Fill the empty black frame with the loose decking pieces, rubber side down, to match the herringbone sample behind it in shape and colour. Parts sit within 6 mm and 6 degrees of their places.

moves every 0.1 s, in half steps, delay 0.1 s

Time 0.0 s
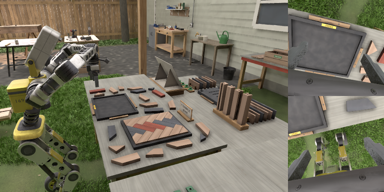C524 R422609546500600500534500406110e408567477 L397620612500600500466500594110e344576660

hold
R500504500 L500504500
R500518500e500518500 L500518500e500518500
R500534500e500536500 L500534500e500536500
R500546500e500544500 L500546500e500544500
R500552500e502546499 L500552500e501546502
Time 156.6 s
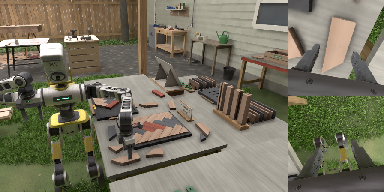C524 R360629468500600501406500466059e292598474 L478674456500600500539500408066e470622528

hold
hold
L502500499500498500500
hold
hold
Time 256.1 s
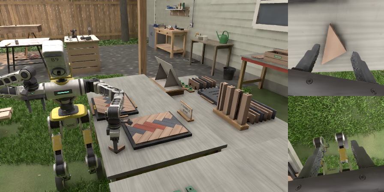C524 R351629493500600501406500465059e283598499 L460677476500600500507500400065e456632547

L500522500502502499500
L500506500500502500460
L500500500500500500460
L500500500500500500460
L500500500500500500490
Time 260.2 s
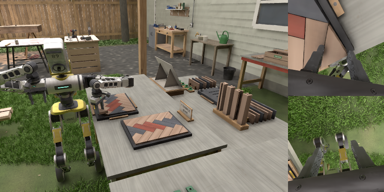C524 R341629519500600501406500465059e273598525 L419670567505599509458510410047e468630611

L497508505
L499510502
L500520500
L500528500
L501528502
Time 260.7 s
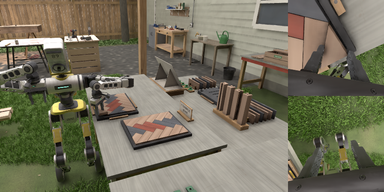C524 R341629519500600501406500465059e273598525 L419674568505599509457511410047e468631612

L499522502
L499510502
hold
L500500500
hold
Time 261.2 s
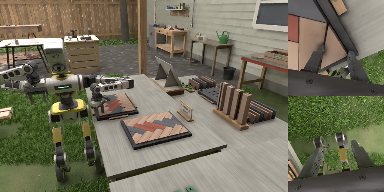C524 R341629519500600501406500465059e273598525 L419678569505599509457510410047e469633612

L500500500500500500510
hold
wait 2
L500498500
L500486500
L500468500500500500540
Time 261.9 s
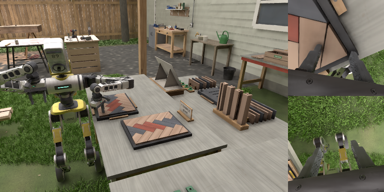C524 R341629519500600501406500465059e273598525 L419678569505599509457510410057e469632612

L499438498497500503540
L499414496491500505522
L499402498491500505500e497458503
L499402498493500504500e495446505
L499418498493500504500e493452506
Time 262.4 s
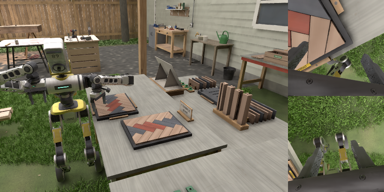C524 R341629519500600501406500465059e273598525 L419657568502600504457504410110e468622613

L499440498495500504500e494462508
L499468498e498476507
L500490500e498492501
hold
hold
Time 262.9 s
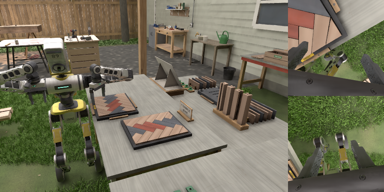C524 R341629519500600501406500465059e273598525 L419646568500600500457500410110e467617614

hold
hold
hold
hold
hold
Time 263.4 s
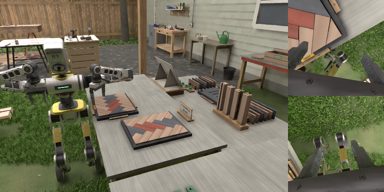C524 R341629519500600501406500465059e273598525 L419646568500600500457500410110e467617614

hold
hold
hold
hold
hold
